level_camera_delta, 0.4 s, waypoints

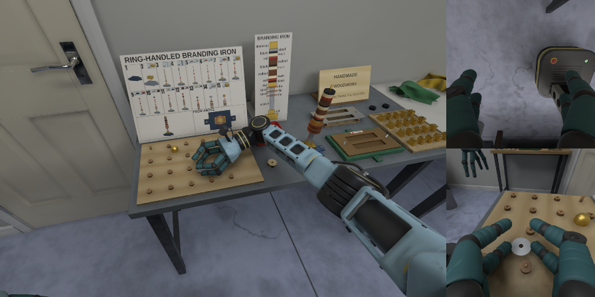R -70 484 413, -87 34 -36, -38 0 92, 22, tips 19 -19 131, 19 20 131, -19 22 131, -19 -21 131. L -402 513 36, 0 100 0, 98 0 21, 112, tips 19 66 131, 19 -66 131, -19 -66 131, -19 66 131. Base. Head -12 45. Camera 1302, 0 71 71, 100 0 0

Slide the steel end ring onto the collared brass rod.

R500482500500500500501t500499500i500500500m500497500r500502500 L500500500500500500500 B500500500
